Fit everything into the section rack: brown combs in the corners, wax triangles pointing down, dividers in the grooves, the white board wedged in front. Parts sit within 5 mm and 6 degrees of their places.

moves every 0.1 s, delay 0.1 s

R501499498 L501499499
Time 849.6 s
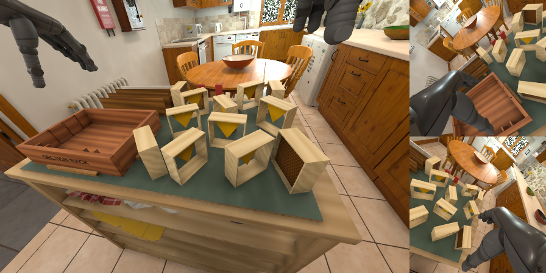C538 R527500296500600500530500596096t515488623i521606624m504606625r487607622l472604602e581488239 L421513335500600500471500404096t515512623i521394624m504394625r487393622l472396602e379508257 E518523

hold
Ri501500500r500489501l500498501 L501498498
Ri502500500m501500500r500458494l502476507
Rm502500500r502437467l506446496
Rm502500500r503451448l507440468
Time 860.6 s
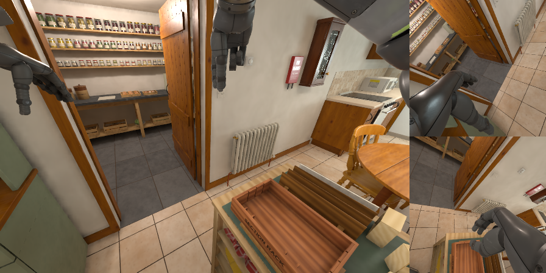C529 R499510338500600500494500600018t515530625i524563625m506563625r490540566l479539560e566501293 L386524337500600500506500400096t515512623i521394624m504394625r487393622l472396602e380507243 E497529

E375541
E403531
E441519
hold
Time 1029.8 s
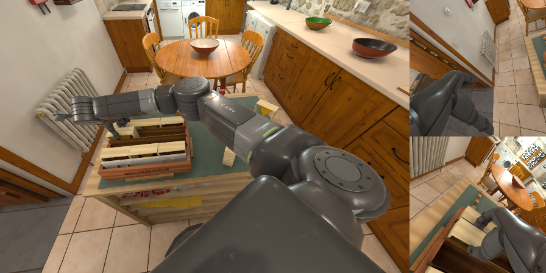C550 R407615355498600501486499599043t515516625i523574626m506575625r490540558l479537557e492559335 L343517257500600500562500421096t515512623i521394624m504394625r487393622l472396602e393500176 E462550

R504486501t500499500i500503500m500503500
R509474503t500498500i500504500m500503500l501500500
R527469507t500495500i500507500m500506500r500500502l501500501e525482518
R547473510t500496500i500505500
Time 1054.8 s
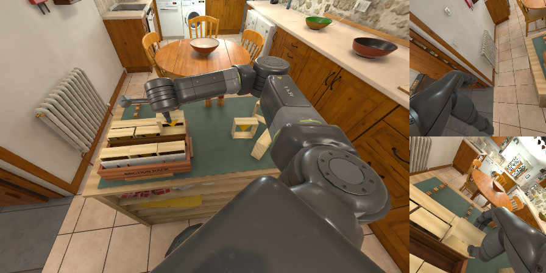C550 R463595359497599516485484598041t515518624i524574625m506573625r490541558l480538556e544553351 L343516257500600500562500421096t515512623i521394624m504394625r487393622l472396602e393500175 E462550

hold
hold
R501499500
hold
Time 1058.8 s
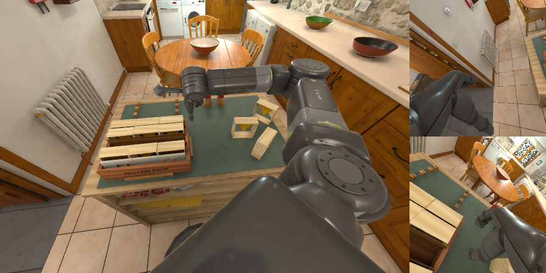C550 R490598367498600502488498599055t515512625i524581625m506582625r491540563l478538559e574552344 L343515257500600500562500421096t515512623i521394624m504394625r487393622l472396602e393499176 E462550

R563498510500503499500r500500502
R563500510500502499500
R564502510500502499500r500500502
R564505510500503500500
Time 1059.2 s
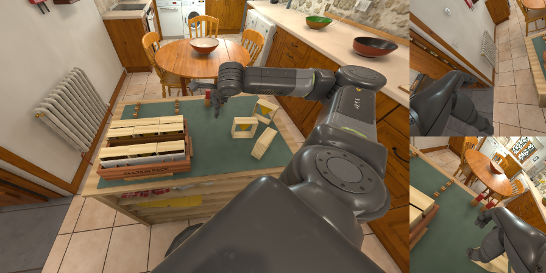C550 R513598371499600501491499600055t515512625i524581625m506582625r491540564l478539559e591551334 L343515257500600500562500421096t515512623i521394624m504394625r487393622l472396602e392499176 E462550

R563509509500503500500
R560512509
R554517508500502499500
R542520507500502499500
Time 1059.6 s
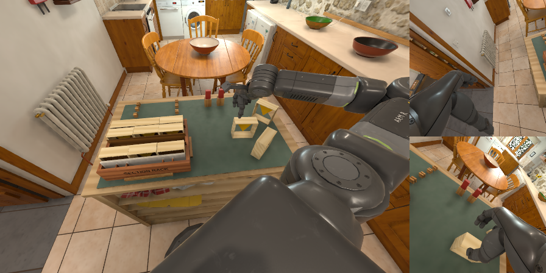C550 R537602375499600501494499600055t515512625i524581625m506582625r491540566l478539559e608548315 L343515257500600500562500421096t515512623i521394624m504394625r487393622l472396602e392499176 E462550

R528522505
R513517503
R504509502
hold
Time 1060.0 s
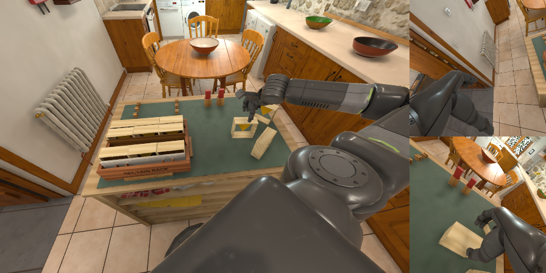C550 R548610377500600501496499600055t515512625i524581625m506582625r491540566l478539559e612546307 L343515257500600500562500421096t515512623i521394624m504394625r487393622l472396602e392499176 E462550

hold
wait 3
R498499500
hold
R498499501
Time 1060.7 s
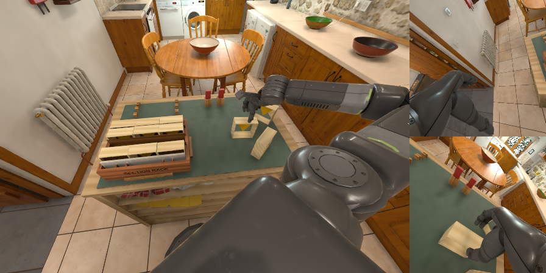C550 R548610377500600501496499600055t515512625i524581625m506582625r491540566l478539559e612546307 L343515257500600500562500421096t515512623i521394624m504394625r487393622l472396602e392499176 E462550

hold
hold
hold
R500505500
R500511499
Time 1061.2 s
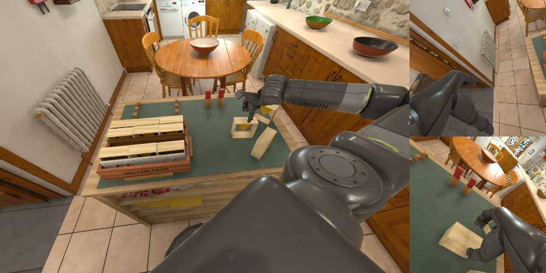C550 R547610377500600501496499600055t515512625i524581625m506582625r491540566l478539559e612546308 L343515257500600500562500421096t515512623i521394624m504394625r487393622l472396602e392499176 E462550

R500515499
R499515500
R499512501
R499508500
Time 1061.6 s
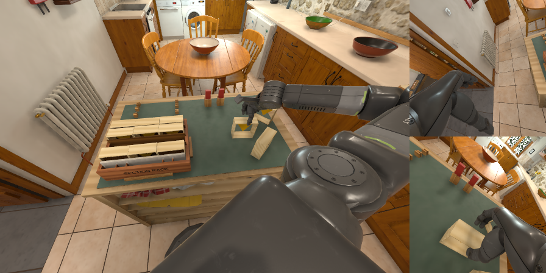C550 R547615377500600501496499600055t515512625i524581625m506582625r491540566l478539559e612546309 L343515257500600500562500421096t515512623i521394624m504394625r487393622l472396602e392499176 E462550

R500503500
R500501500
hold
hold
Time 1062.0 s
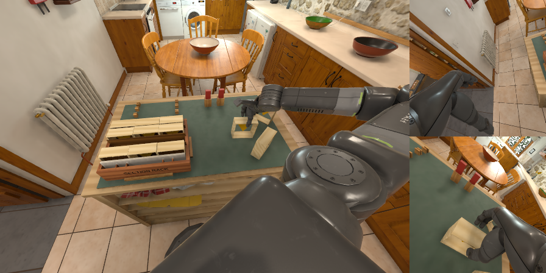C550 R548618377500600501496499600055t515512625i524581625m506582625r491540566l478539559e611546309 L343515257500600500562500421096t515512623i521394624m504394625r487393622l472396602e392499176 E462550

hold
Rt500506500i500494500m500494500
Rt500511500i500489500m500489500
Rt500512500i500489500m500488500
Rt500503500i500499500m500499500
Rt501510498i499498499m500498498r499501498l501500498
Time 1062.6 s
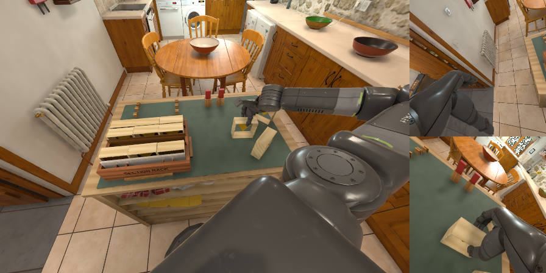C550 R547618377500600501496499600042t515517625i524574626m506574626r491540566l478539559e611546309 L343515257500600500562500421096t515512623i521394624m504394625r487393622l472396602e392499176 E462550

Rt501517496i499495498m500495497r500500497
Ri499492499m500493498r500500497l501500497
Rt501517497i499489499m500491498r500500497
Rr500500497l501500498
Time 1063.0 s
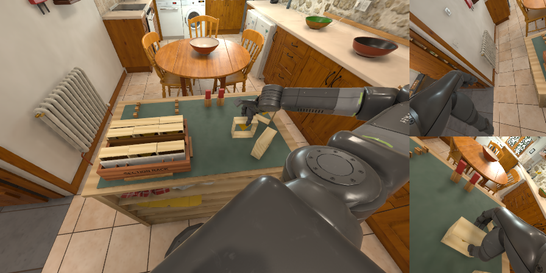C550 R547618377500600501496499600041t515519624i524576625m506576625r490540563l479539557e611546309 L343515257500600500562500421096t515512623i521394624m504394625r487393622l472396602e392499176 E462550

Rr500500497l500500498
Ri499491498r500500497l500500498
Rl501499501
hold
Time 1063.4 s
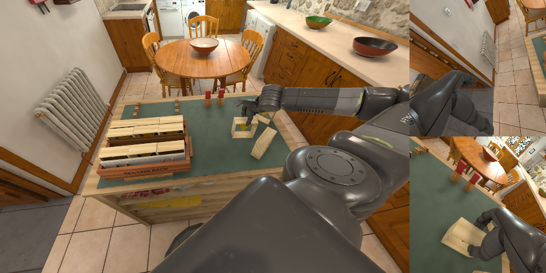C550 R547618377500600501496499600041t515518624i523574625m506574625r491540559l479539555e611546309 L343515257500600500562500421096t515512623i521394624m504394625r487393622l472396602e392499176 E462550

hold
Rl501499502
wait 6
R498489500
R496478499
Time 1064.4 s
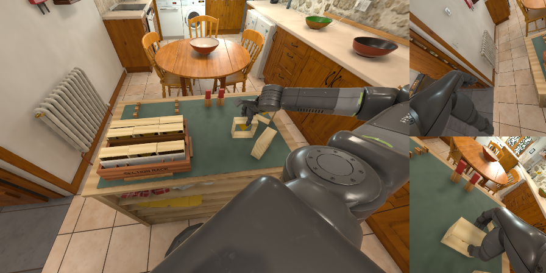C550 R547618377500600501496499600041t515518624i523574625m506574625r491540559l480538557e611546309 L343515257500600500562500421096t515512623i521394624m504394625r487393622l472396602e392499176 E462550

R487465497
R476458494501500500500
R461456490501499500500
R450460487501499500500
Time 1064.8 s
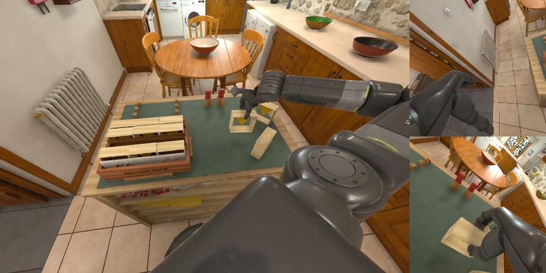C550 R539602374500600503496497600041t515518624i523574625m506574625r491540559l480538557e610547312 L343515257500600500562500421096t515512623i521394624m504394625r487393622l472396602e392499176 E462550

R442467485501499500500
R438473485502499500500e461505548
R437477484502499500500e453501550 Le500497498
R436481483502498500500e445498549
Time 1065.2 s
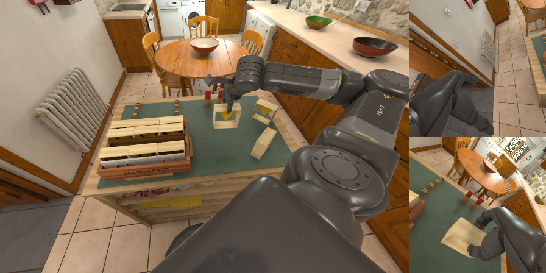C550 R515591368499600505494495600041t515518624i523574625m506574625r491540559l480538557e595550330 L343516257500600500562500421096t515512623i521394624m504394625r487393622l472396602e392500175 E462550

R435485483e439498546
R435486483501499500500e433497541
R435488482502499500500e428494534
R435490482502498500500
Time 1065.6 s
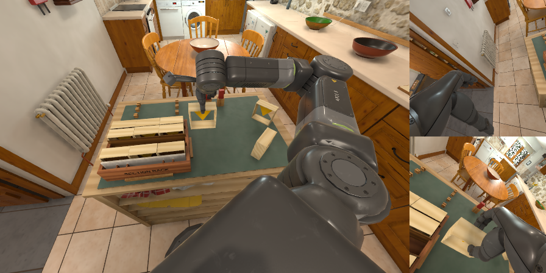C550 R490585361500600507493493599041t515518624i523574625m506574625r491540559l480538557e569548346 L343516257500600500562500421096t515512623i521394624m504394625r487393622l472396602e393499175 E462550

R434491482502498501500e426491519
R434493482502498501500e428479510
R435495482e431470503
R436495482502498501500e431469495
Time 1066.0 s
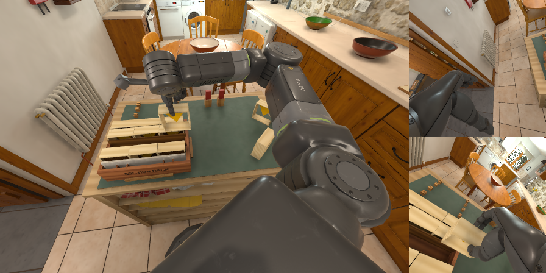C550 R466583355499600509491491599041t515518624i523574625m506574625r491540559l480538557e547544351 L343516257500600500562500421096t515512623i521394624m504394625r487393622l472396602e393499175 E462550

R436496482502499501500e434480491
R436498482502498501500e433492486
R436500482502498501500e435499482
R437501482502498501500e438502478
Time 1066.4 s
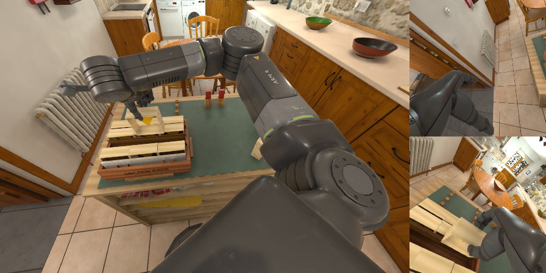C550 R440582348499599512489488599041t515518624i523574625m506574625r491540559l480538557e520535348 L343516257500600500562500421096t515512623i521394624m504394625r487393622l472396602e393499176 E462550

R439504482502499501500e442502474
R444506484502499501500
R457509488502499501500
R472510492
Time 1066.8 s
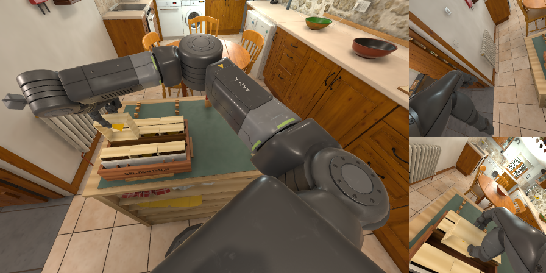C550 R416584341499599514488486598041t515518624i523574625m506574625r491540559l480538557e497536338 L343517257500600500562500421096t515512623i521394624m504394625r487393622l472396602e393499176 E462550

R487507496
hold
hold
hold
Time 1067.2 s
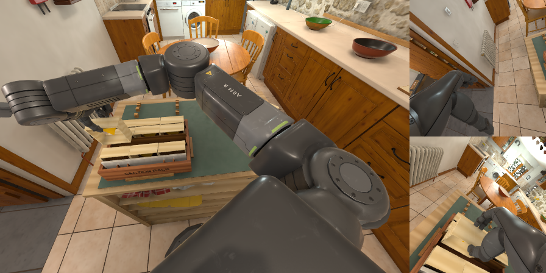C550 R410587339498599515487485598041t515518624i523574625m506574625r491540559l480538557e490539333 L343516257500600500562500421096t515512623i521394624m504394625r487393622l472396602e393499176 E462550

hold
hold
hold
R503499500
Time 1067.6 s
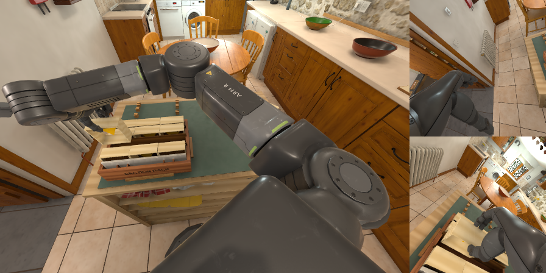C550 R410587339498599515487485598041t515518624i523574625m506574625r491540559l480538557e490539333 L343517257500600500562500421096t515512623i521394624m504394625r487393622l472396602e393499176 E462550

R504499500
hold
hold
hold
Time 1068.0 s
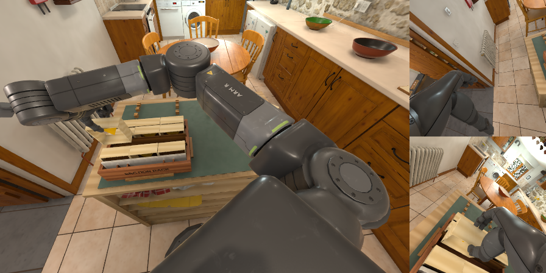C550 R411587339498599515487485598041t515518624i523574625m506574625r491540559l480538557e490539334 L343517257500600500562500421096t515512623i521394624m504394625r487393622l472396602e393499176 E462550

R501505500
R501512500
R501514500
R501512501
R501509501
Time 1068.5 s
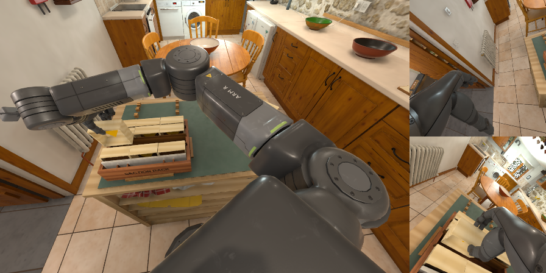C550 R410591339498599515487485598041t515518624i523574625m506574625r491540559l480538557e490541334 L343517257500600500562500421096t515512623i521394624m504394625r487393622l472396602e393499176 E462550

R502508500
R502505497
R502504495
R502503496
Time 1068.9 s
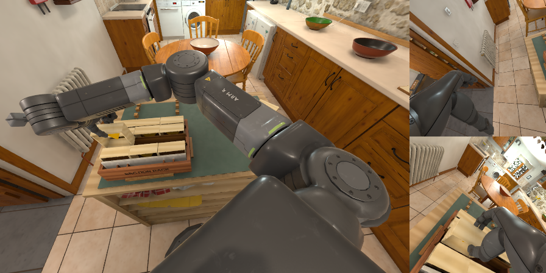C550 R410595339498599515487485598041t515518624i523574625m506574625r491540559l480538557e490544334 L343517257500600500562500421096t515512623i521394624m504394625r487393622l472396602e393499176 E462550

R502504499
hold
hold
hold
